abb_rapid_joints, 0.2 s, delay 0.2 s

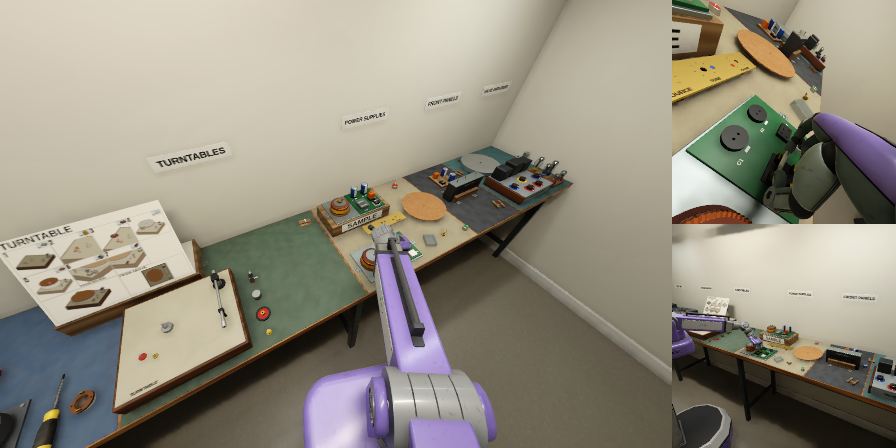R joints 12 76 30 -39 -59 74, 589 -211 34, 2 -5 -100, 33 -94 5, 10, tips 18 26 104, 18 69 106, 6 33 75, -8 29 68, -17 31 61. Torso joints 674. Base. Camera 36 157 836, 69 -12 -72, -17 -99 0
MoveAbsJ [12.0,75.8,30.4,-39.4,-59.1,74.4], vmax, fine, tool0;
g_MoveTo 9.7;
Set_thumb [18.2,26.0,104.1];
Set_index [17.8,68.6,105.6];
Set_middle [6.4,33.0,75.4];
Set_ring [-7.9,29.4,68.1];
Set_little [-17.3,31.4,60.6];
Set_torso [674.3];
Set_base [0.0,0.0,0.0];

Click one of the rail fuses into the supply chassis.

MoveAbsJ [11.9,75.6,27.2,-39.6,-59.2,74.8], vmax, fine, tool0;
g_MoveTo 0.0;
Set_thumb [18.1,28.9,102.3];
Set_index [18.3,64.8,104.4];
Set_middle [6.4,32.9,75.2];
Set_ring [-8.1,29.4,66.4];
Set_little [-16.0,30.7,62.3];
